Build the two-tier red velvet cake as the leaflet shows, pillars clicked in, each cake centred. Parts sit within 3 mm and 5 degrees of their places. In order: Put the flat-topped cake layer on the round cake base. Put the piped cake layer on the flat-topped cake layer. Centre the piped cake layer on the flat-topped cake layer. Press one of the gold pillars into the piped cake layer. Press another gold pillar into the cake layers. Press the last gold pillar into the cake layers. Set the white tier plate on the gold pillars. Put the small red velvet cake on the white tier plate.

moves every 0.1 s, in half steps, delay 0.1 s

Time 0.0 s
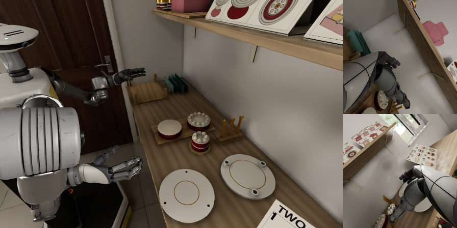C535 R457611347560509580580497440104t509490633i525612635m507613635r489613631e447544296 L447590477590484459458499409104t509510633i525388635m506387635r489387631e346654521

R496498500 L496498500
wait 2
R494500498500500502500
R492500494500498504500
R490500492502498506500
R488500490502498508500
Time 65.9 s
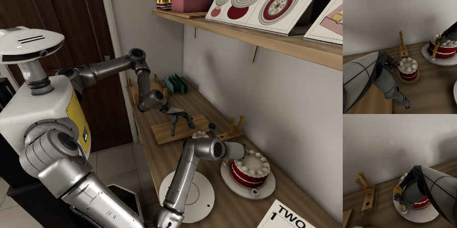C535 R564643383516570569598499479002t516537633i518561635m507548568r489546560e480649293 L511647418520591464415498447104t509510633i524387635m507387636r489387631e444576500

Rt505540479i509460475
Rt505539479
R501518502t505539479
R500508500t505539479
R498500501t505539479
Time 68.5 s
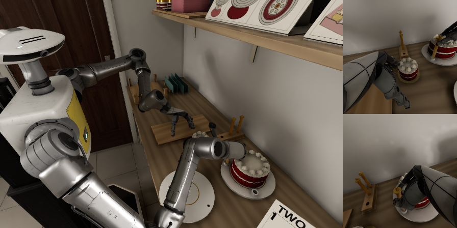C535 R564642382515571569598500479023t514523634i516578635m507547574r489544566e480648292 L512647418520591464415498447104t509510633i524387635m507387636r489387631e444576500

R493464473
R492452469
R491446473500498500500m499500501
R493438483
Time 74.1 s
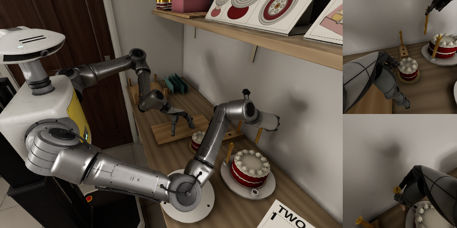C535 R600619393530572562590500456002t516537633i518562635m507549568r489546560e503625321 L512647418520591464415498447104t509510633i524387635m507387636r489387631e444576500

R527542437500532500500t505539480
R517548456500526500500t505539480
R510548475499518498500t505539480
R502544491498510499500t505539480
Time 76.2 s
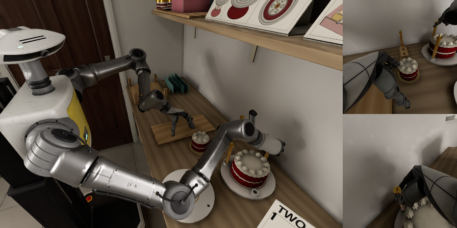C535 R607637379544572554577502436002t516537633i518562635m507549568r489546560e498634319 L512647418520591464415498447104t509510633i524387635m507387636r489387631e444576500

Rt505539480
Rt505539480
Rt505539480
Rt505539480
R498498501501500502500t505539480
Rt505539480
R499500502t505539480
R496504501t505539480
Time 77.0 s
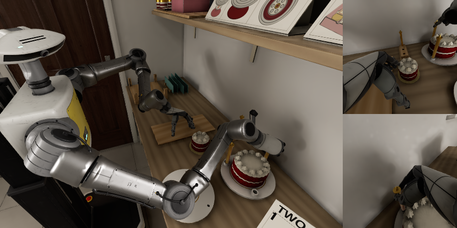C535 R607638380543572554577503436002t516537633i518562635m507549568r489546560e498634320 L512647418520591464415498447104t509510633i524387635m507387636r489387631e444576500

R496506501t505539480
R498508501t505539480
R498504501t505539479
Rt505539479
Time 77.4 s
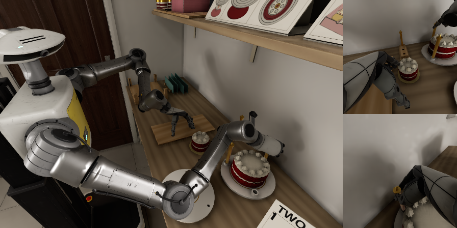C535 R607639380543572554577503436002t516537633i518562635m507549568r489546560e498635320 L512647418520591464415498447104t509510633i524387635m507387636r489387631e444576500

Rt505539480
Rt505539480
R498500499t505539480
R498512499t505539480e500500500
R496524501t505539480e498504501
R496528501t505539480
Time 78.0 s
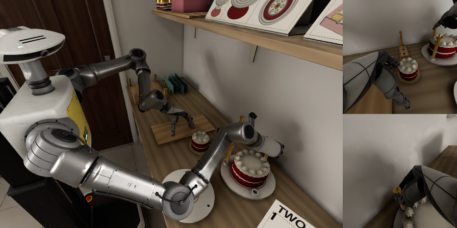C535 R607642380543572554577502436002t516537633i518562635m507549568r489546560e497635319 L512647418520591464415498447104t509510633i524387635m507387636r489387631e444576500

R496526501t505539480
R498528501t505539480i508460476
R500528500t505539479
Rt505539480
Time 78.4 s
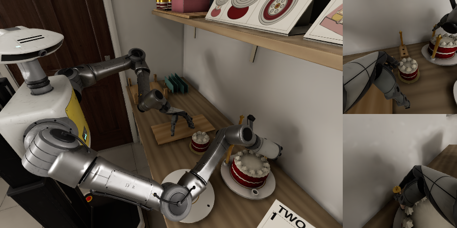C535 R607643380544571555577502436002t517538633i518562635m507549568r489546560e497636319 L511647418520591464415498447104t509510633i524387635m507387636r489387631e444576500

R500524500t505539480
R500514500t505539480
R500502500t505539480
R500496500t505539480
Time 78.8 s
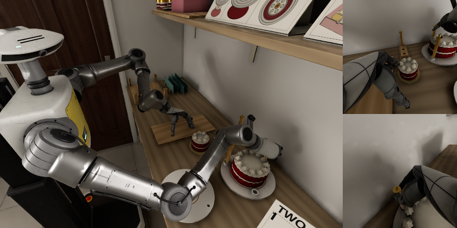C535 R607643380544572555577502436002t517538633i518562635m507549568r489546560e497636319 L511647418520591464415498447104t509510633i524387635m507387636r489387631e444576500

R498490501t505539480
R496488501t505539480
Rt505539479
Rt505539479
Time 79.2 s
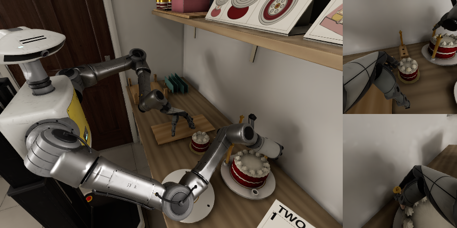C535 R607643380543572554577503436002t516537633i517562635m507549568r489546560e497636319 L512647418520591464415498447104t509510633i524387635m507387636r489387631e444576500

Rt505539479
Rt505539479
Rt505539479
Rt503530487i506468484
R496492499t501511497i502488496
R496494499t500499500i500501500
R496496499
R496498499t500500499
Rt500500499i500500499
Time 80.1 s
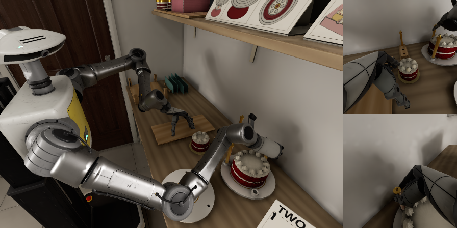C535 R607642380543572554577502436006t516535634i517565636m507549568r489546560e497636319 L512647418520591464415498447104t509510633i524387635m507387636r489387631e444576500

Rt500498499i500502499
Rt499494500i499507499m500499503r500499503
Rt499491501i499511500m500499505r500498506
R496496499t498490501i499512501m500499508r500497507
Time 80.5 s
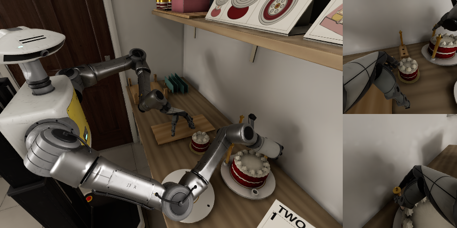C535 R607642380543572554577502436011t515531633i517569635m507548569r489546562e497636319 L512647418520591464415498447104t509510633i524387635m507387636r489387631e444576500

R495494497t498490501i499511501m500499507r500498507
R489482490i500507500m499500506r500499505
R483470484m499500504
R479458477m500500503r500500502
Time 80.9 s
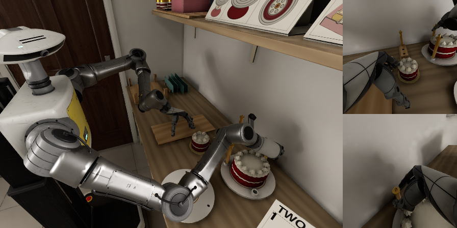C535 R606640378543572554577502436028t514520634i516582635m507547578r489543570e497636317 L512647418520591464415498447104t509510633i524387635m507387636r489387631e444576500

R477450477m500500502e506486476
R481442484500498500500
R488440495500494500500
R490450511500490500500
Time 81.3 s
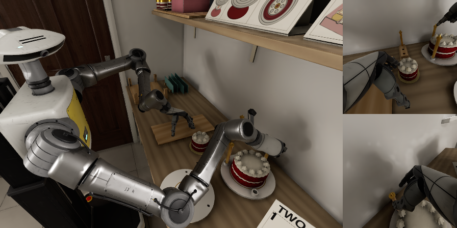C535 R602630374543572555577502436029t513520634i516582635m507547580r489543571e498633313 L512647418520591464415498447104t509510633i524387635m507387636r489387631e444576500

R491466527500484500500
R490482546500478500500
R489492561500474500500
R488500578499468498500e511486526
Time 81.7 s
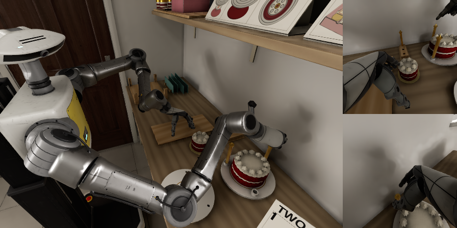C535 R601624380537572559583502445029t513520634i516582635m507547580r489543571e500630314 L512647418520591464415498447104t509510633i524387635m507387636r489387631e444576500

R487504590499462498500e512484530
R486506595499462498500e512482536
R487506597499462498500
R487508597499462498500
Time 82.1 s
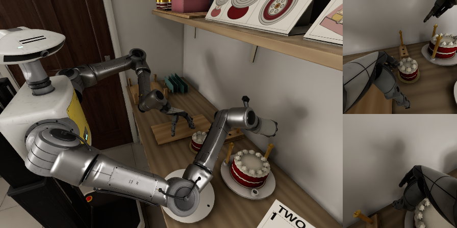C535 R598626401519572566596501471029t513520634i516582635m507547580r489543571e503626322 L512647418520591464415498447104t509510633i524387635m507387636r489387631e444576500

R486512595502462499500
R488516586502468499500
R490520571501476498500
R493524552499484498500
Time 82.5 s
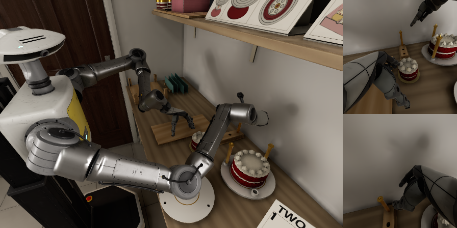C535 R595629420502572569600501496029t513520634i516582635m507547580r489543571e504622332 L512647418520591464415498447104t509510633i524387635m507387636r489387631e444576500

R496522532500492500500
R496512516502496499500
R497502505
hold
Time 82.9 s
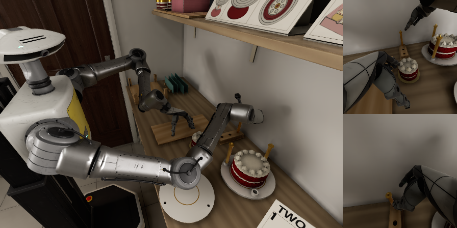C535 R595633426498572570600501502029t513520634i516582635m507547580r489543571e504622335 L512647418520591464415498447104t509510633i524387635m507387636r489387631e444576500

hold
hold
R497514513t501504500i500497500
R495530528499500498500t501505500i500496500
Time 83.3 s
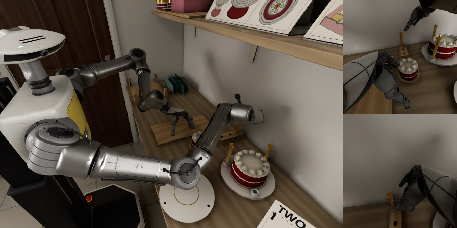C535 R595634427498572570600500502028t514520634i516582635m507547580r489543571e504623336 L512647418520591464415498447104t509510633i524387635m507387636r489387631e444576500

R494540541t501505500i500496500
R497540542t501505500i500496500
R495534536t501504500i500496500
R495526526t501504500i500496500
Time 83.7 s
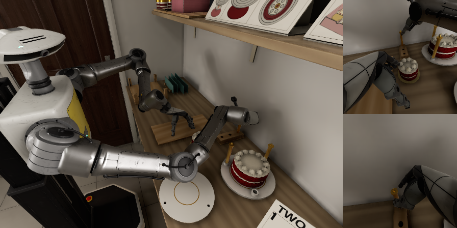C535 R595643436498572569600500502019t515526634i517577635m507547580r489543571e502624344 L512647418520591464415498447104t509510633i524387635m507387636r489387631e444576500

R497512511t501504500i500496500
R497502503t501504500i500496500
Rt501504500i500496500
Rt501504500i500496500
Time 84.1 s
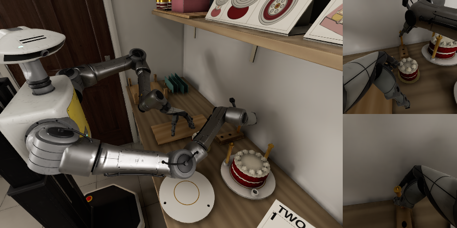C535 R595644437499572569600500502013t515531634i517573635m507547580r489543571e501625346 L512647418520591464415498447104t509510633i524387635m507387636r489387631e444576500

Rt501504500i500496500
Rt501504500i500496500
Rt501504500i500496500
Rt501504500i500496500
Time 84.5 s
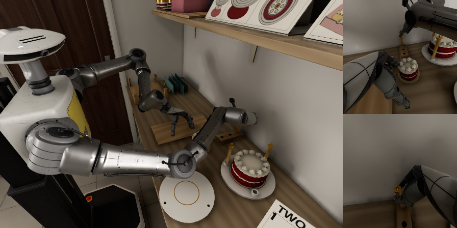C535 R595645437499572569600500502006t516536634i517568635m507547580r489543571e501625346 L512647418520591464415498447104t509510633i524387635m507387636r489387631e444576500

Rt501504500i500496500
Rt500499500i500499500
Rt501515495i502485495m500500498r500501499
R498496499t503531486i505470486m500500496r500500497
R498478499500502500500t506542477i508461477
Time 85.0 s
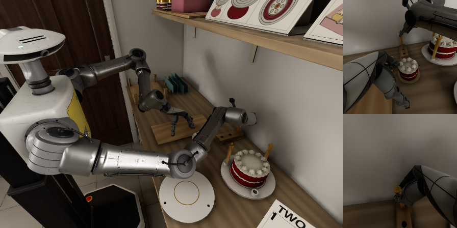C535 R595645437499572569600500502002t517538634i517565635m507547579r489544571e501625346 L512647418520591464415498447104t509510633i524387635m507387636r489387631e444576500

R496456499500504500500t505540478m500500497r500500497
R495434495500504500500t505540478i507461477m500500497r500500497e514472498
R494422487500506500500t505539479i508461478m500500497r500500497e516468491
R491416467500510500500t505539479m500500497r500500497
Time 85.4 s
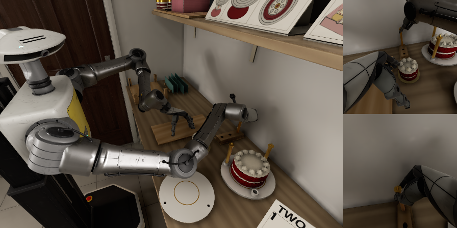C535 R595635437501572569600500499000t517540633i517565635m507547575r489543567e503621344 L512647418520591464415498447104t509510633i524387635m507387636r489387631e444576500

R489420445500512500500t505539479m500500497r500501497
R486430425500512500500t505539479m500500497r500501497
R485440413498512501500t505539479m500500497r500501497
R483450407499512502500t505539479m500500497
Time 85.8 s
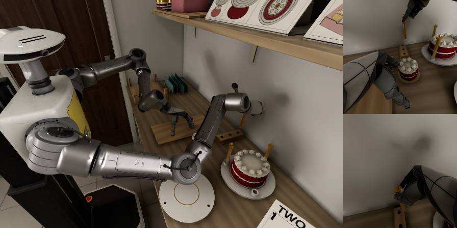C535 R593619424508572569599499490000t517540633i517565635m507548571r489544563e505621333 L512647418520591464415498447104t509510633i524387635m507387636r489387631e444576500

R485454405501512502500t505539479m500501497r500501498
R484462403500512500500t505539478e499500428
R485468398500512500500t505539478r500502499
R485478396499510502500t504539479
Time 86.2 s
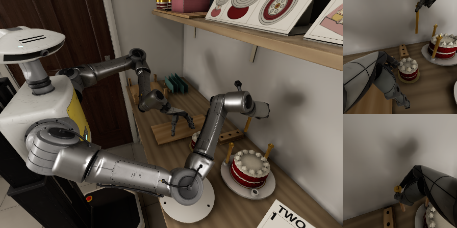C535 R590611404514572568598499480000t517540633i517565635m507549568r489545561e504622317 L512647418520591464415498447104t509510633i524387635m507387636r489387631e444576500

R485486396499510502500t504538479i508460477
R487494396500512500500t504538479
R486500396500512500500t504539479
R487504396498510501500t505539479
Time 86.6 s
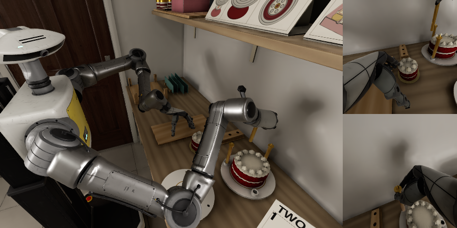C535 R587608382520572567596500471000t517540633i518565635m507549568r489547560e500625302 L512647418520591464415498447104t509510633i524387635m507387636r489387631e444576500

R487508396498510501500t504538479e472508427
R486510396500510500500t504538479
R487512398501510502500t504538479
R488518408501510502500t504538479
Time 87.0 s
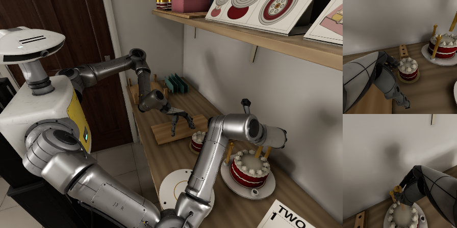C535 R585610360525572565593500464000t517540633i518565635m507549568r489547560e492627286 L512647418520591464415498447104t509510633i524387635m507387636r489387631e444576500

R489530422498510501500t504538479
R492548446498508501500t504538479
R495564466500506500500t504538479
R496572485500504500500t504538479
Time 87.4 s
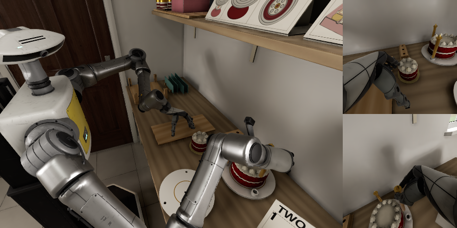C535 R583619345529572563591500458000t517540633i518565635m507549568r489547560e484633279 L512647418520591464415498447104t509510633i524387635m507387636r489387631e444576500

R497570495t504538479
R496556501500502500500t504538479e482526503
R496542501500504500500t504538479
R496526501t504538479
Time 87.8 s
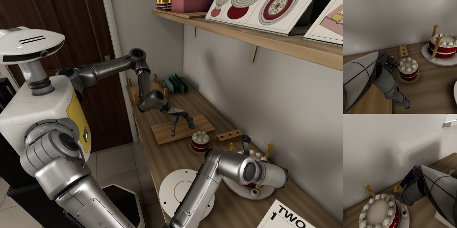C535 R583632343530572563590500456000t517540633i518565635m507549568r489547560e479639278 L512647418520591464415498447104t509510633i524387635m507387636r489387631e444576500

R496516501t504538479
R498510501t504538479
R498506501t504538479
R498502501t504538479
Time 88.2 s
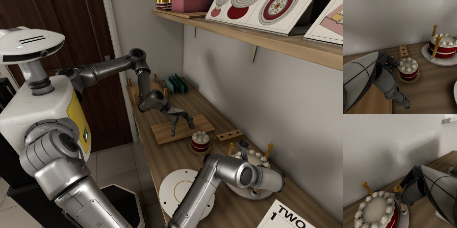C535 R583636343531572562590500456000t517540633i518565635m507549568r489547560e478641279 L512647418520591464415498447104t509510633i524387635m507387636r489387631e444576500

Rt504538479
Rt504538479
R497496503t504538479
Rt504538479
Rt504538479
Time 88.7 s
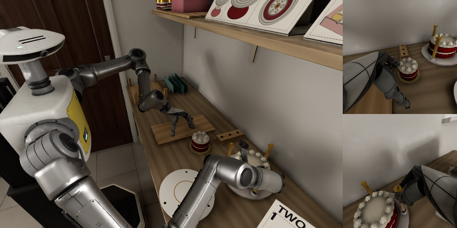C535 R583637343531572562590500456000t517540633i518565635m507549568r489547560e478641279 L512647418520591464415498447104t509510633i524387635m507387636r489387631e444576500

Rt504538479
Rt504538479
Rt504538479
R496496501t504538479
Rt504538479
Rt504538479
Rt504538479
Rt504538479
R497500503498500499500t504538479
R497504505497500497500t504538479
R498506507497498497500t504538479
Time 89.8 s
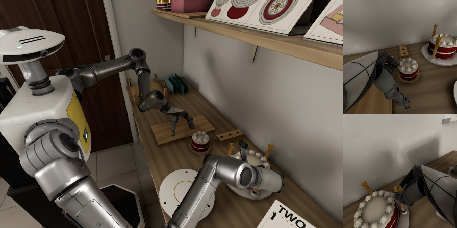C535 R583637344531573561590499456000t517540633i518565635m507549568r489547560e478642279 L512647418520591464415498447104t509510633i524387635m507387636r489387631e444576500

R497506503t504538479
R496504501t504538479
R496506501t504538479
R498506501t504538479
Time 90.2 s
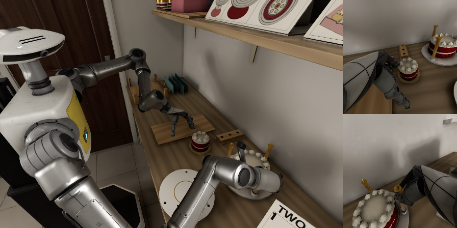C535 R583639344531573561590498456000t517540633i518565635m507549568r489547560e477643279 L512647418520591464415498447104t509510633i524387635m507387636r489387631e444576500

Rt504538479
Rt504538479
R496498501t504538479
Rt504538479
Rt504538479i508460476
R498500501t504538479
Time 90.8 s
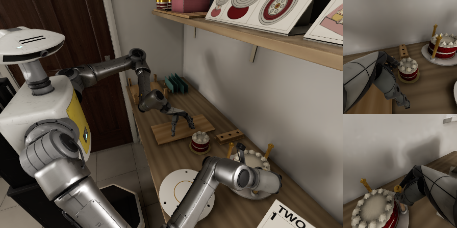C535 R583640344531573561590498456000t517540633i518565635m507549568r489547560e477643279 L512647418520591464415498447104t509510633i524387635m507387636r489387631e444576500

R498510501t504538480
R498522501t504538480
R496526501t504538480
R496524501t504538480
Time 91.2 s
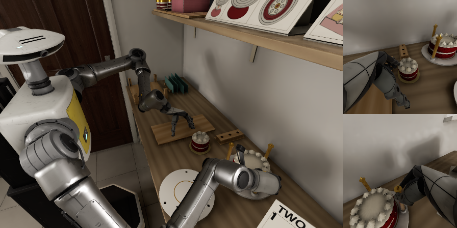C535 R583643344532573561590498456000t517540633i517565635m507549568r489547560e476645280 L512647418520591464415498447104t509510633i524387635m507387636r489387631e444576500

R498526501t504538480
R501526502499502502500t505539479i508460478
Rt505538479
R500522500t505538479
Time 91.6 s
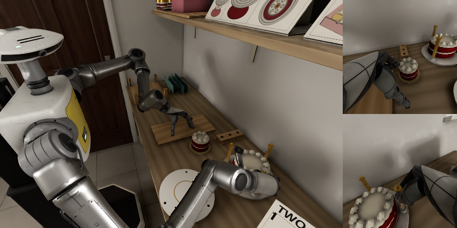C535 R583643344533572561590497456000t517541633i517565635m507549568r489547560e475645280 L511647418520591464415498447104t509510633i524387635m507387636r489387631e444576500

R500514500t505538479
R500504500t505538479
R500498500t505538479
R498492501t505538479
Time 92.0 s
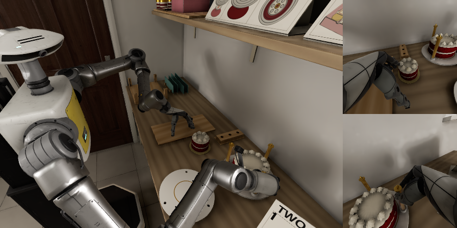C535 R583643344532573561590498456000t517541633i517565635m507549568r489547560e476645280 L512647418520591464415498447104t509510633i524387635m507387636r489387631e444577500

R498490501t505539479
Rt505539479
Rt505539479
Rt505539479
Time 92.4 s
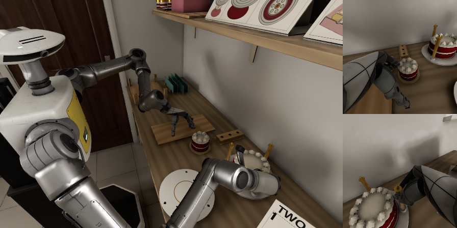C535 R583643344532573561590498456000t517541633i517565635m507549568r489547560e476645280 L512647418520591464415498447104t509510633i524387635m507387636r489387631e444576500

Rt505539478
Rt505539478
Rt504530485i506469485
R498494501t501511496i502489496
R498496499t500499500i500501500
R496498499
Ri500501500
R496500501t500500499
